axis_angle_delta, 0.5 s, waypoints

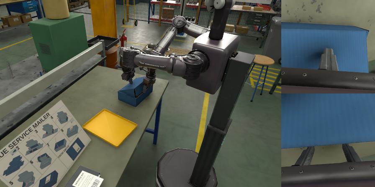R 452 22 950, 19 1 -98, 7 -100 0, 65. L 574 64 981, -2 -31 -95, 8 -95 31, 0. Base. Camera -204 1014 1742, 48 -66 -58, -80 -60 3

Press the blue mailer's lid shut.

right position: -1.3 -0.5 0.7; rotation: 0.05 -1.00 0.02 10.9; gripper: 6.2
left position: -0.8 -0.1 -2.2; rotation: 0.32 0.89 -0.32 0.7; gripper: 0.3
base: 0.0 0.0 0.0
